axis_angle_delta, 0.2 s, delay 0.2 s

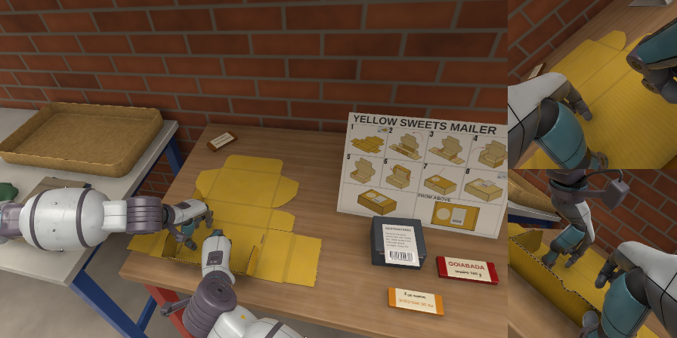R 628 -57 63, 37 10 -92, 89 25 38, 26, tips 24 26 134, 25 91 135, 9 54 93. L 719 56 23, 0 0 -100, -98 20 0, 39, tips 22 -17 154, 21 -99 155, 9 -54 93. Base. Camera 239 -357 835, 66 28 -69, 28 -95 -12

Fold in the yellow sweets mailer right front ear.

right position: 3.1 0.0 0.2; rotation: 0.29 0.93 0.22 0.2; gripper: 2.6; thumb: 0.0 0.0 -0.1; middle: 0.0 0.0 0.0
left position: -0.1 0.0 -1.6; rotation: 0.73 0.08 0.68 0.3; gripper: 4.6; thumb: 0.3 0.3 0.1; index: -0.1 -0.7 0.0; middle: 0.0 0.0 0.0
base: 0.0 0.0 0.0
